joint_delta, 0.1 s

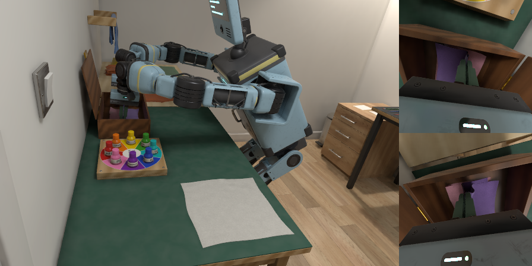R joints 131 20 -96 68 -87 85 -47, 653 -131 64, 10 0 -99, -99 -8 -10, 3. L joints 130 17 -95 70 -89 86 -33, 637 92 63, 11 1 -99, 99 7 11, 2. Torso joints 300. Base. Camera 565 1166 551, -22 -87 -44, -98 19 11

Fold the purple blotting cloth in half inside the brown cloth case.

R489490497478489482488501 L490491496475488485485501 B500500500
